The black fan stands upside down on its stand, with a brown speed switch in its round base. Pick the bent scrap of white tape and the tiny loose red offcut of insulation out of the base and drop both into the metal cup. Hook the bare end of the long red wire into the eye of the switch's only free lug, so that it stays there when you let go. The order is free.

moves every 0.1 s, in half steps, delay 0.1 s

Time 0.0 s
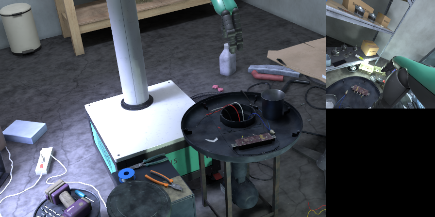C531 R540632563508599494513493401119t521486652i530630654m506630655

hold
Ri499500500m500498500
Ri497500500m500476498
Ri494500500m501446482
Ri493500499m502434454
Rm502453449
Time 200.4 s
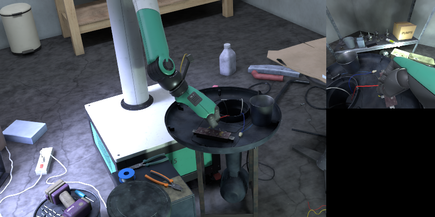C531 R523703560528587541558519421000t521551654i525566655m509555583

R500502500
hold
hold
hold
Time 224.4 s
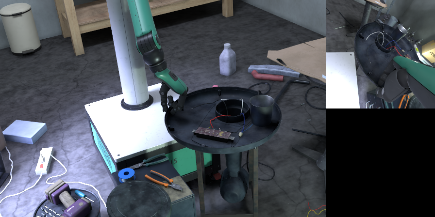C531 R486709596470595503589529464000t521543653i524572656m509554593

Rt500501500i500496499
Rt501510497i502486496m500500498
Rt502520492i504475491m500499496
R500500500t503527489i506470487
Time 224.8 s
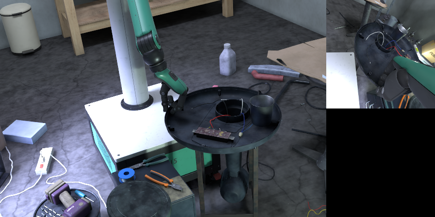C531 R486709596471596503589529464000t522545653i524570655m509554591

R500500500500500500500m500500496
Ri506471487m500500496
Rt503527489m500500496
Rm500500496
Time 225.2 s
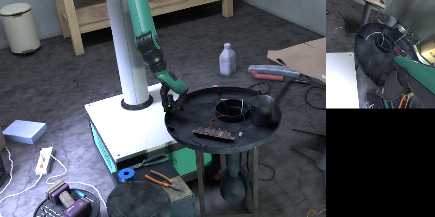C531 R486709596471596503589528463000t522545653i524569655m509554586

hold
R499500496500498502500m500500496
R500500492499496502500
R500498485497494503500
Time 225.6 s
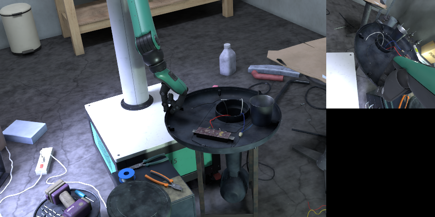C531 R486709596471596503589528464000t522545653i524569655m509554582

R499498480496494501500t502527489m500501498
R499500473496492501500
R502500467495490503500
R503498462495488503500i505474488m500501499
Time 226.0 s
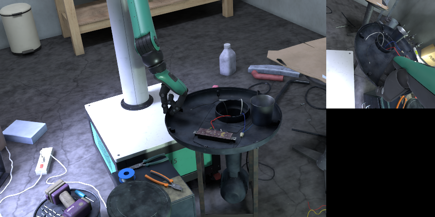C531 R486709591471596498591527469000t522544653i525567655m509555579

R503498462497488503500
R503500462497488503500
R504500468497490503500
R505498472497492503500
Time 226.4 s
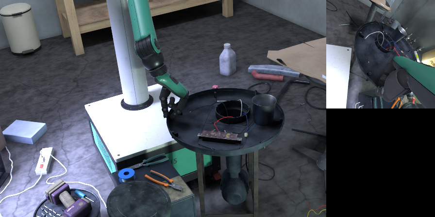C531 R486709585471595493593527476000t523544653i525566654m509556579

R504498474499492502500
R503500479499494502500
R504500483499496502500
hold
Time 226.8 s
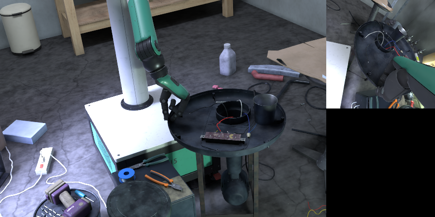C531 R487709581471595491594527480000t523543653i525566654m509556579

R502500493498498500500
hold
hold
R500502498
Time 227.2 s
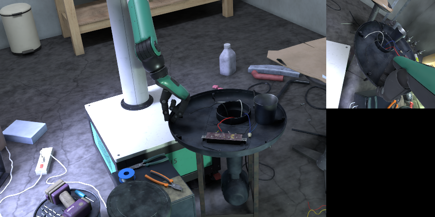C531 R487709581472595490594526480000t522544653i525566654m509556579

R501506498
R502508491499498502500t502529488i505476489
R505506486499494502500
R507506478499492502500
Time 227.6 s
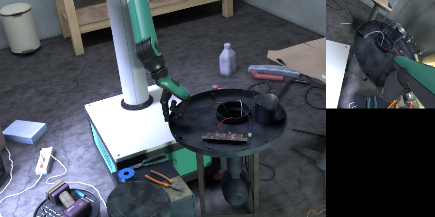C531 R488709580472595489595526482000t522543653i525565654m509556579

R509506471497490503500
R511506468497488503500i504478490
R511506470497488503500
R512504472497490503500t502531489i504477489
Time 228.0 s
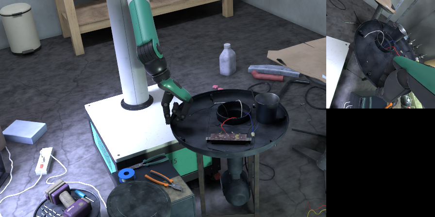C531 R489710574472595485596527489000t523541654i526563654m509556579

R511504477498492500500
R509504479498494500500
R508504483499496502500
hold
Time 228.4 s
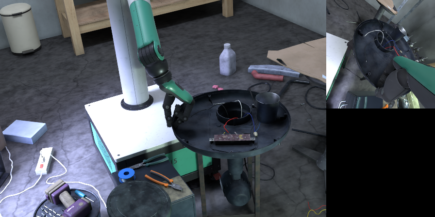C531 R490710571472594482596527493000t523540654i527562653m509556579

R505504495
hold
hold
hold
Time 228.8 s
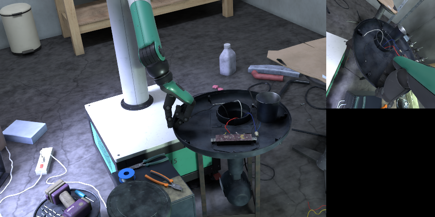C531 R491710570472594482596527493000t523540654i527563653m509556579

hold
hold
R504504499500498500500
R508506498498496500500
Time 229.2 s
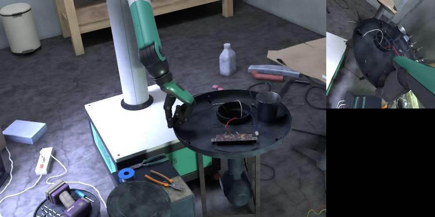C531 R491710570473594482596526493000t523540654i527563653m509556579

R511506495499494502500
R515506492499492502500
R518504489498492500500
R520504489498492500500
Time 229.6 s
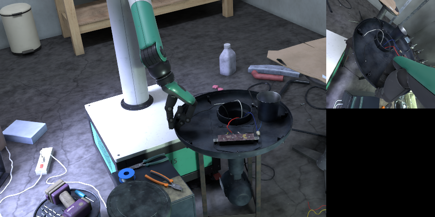C531 R493710567473594478596527498000t523539654i527561653m509556579

R522506488498492500500
R522506488498492500500
R522506488500492500500
R520506491500490500500
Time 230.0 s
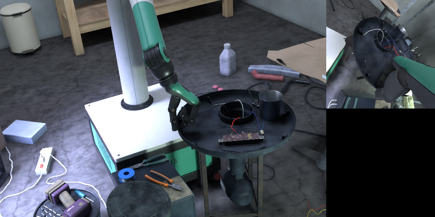C531 R496710564475594476596527503000t522538655i527559652m509556579

R520506491498492500500
R519508493498494500500
R517508496500494500500
R514506498500496500500
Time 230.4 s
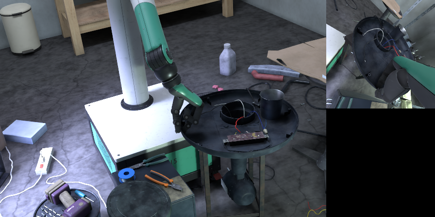C531 R499710561476593473596527507000t522537655i527559652m509556579

hold
R508506506500498502500
R506506507
hold
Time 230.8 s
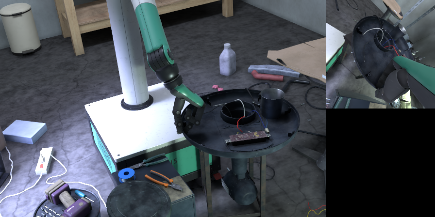C531 R499710561476593472596527508000t522538655i527559652m509556579

hold
hold
hold
hold
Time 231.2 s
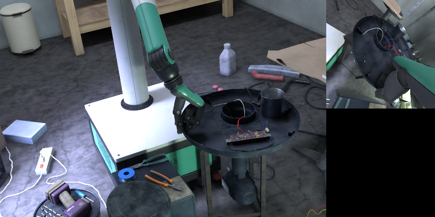C531 R500710561476593472596527508000t522538654i527560652m509556579

hold
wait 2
R503506503
R506506500500496500500
R510506498498494500500
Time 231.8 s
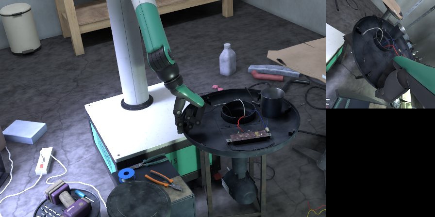C531 R500710561477593472596527509000t522538654i527560652m509556579

R511506493499494502500
R514506490498492500500
R515506488498492500500
R515506488498492500500
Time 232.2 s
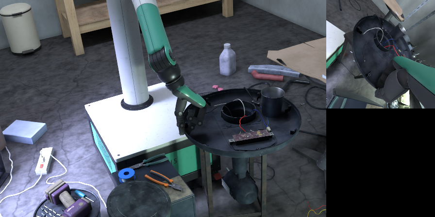C531 R502710558478593469595527514000t522538655i527559652m509556579

R515506488496492501500
R515506488496492501500
R515506488498492500500
R512506491498494500500
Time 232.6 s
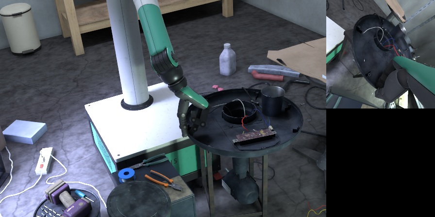C531 R504710555480592466595527518000t522538655i527559652m509556579

R511506493498496500500
hold
hold
hold
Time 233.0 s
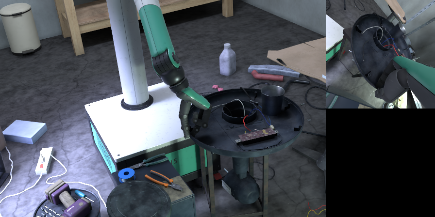C531 R505710554481592465594527520000t522538654i527560652m509556579

hold
hold
hold
R499502502
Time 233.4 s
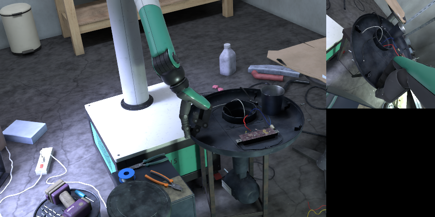C531 R505710554481592465594527520000t521538654i527560652m509556579

R494500500
hold
hold
hold
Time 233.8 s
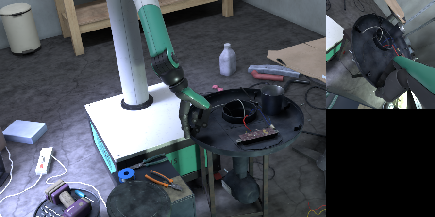C531 R505710554482592466594526520000t522540654i527562653m509556579

Rt501516495i501489495
Rt500501500i500499500
Rt500499500i500501500
Rt500499500i500502500
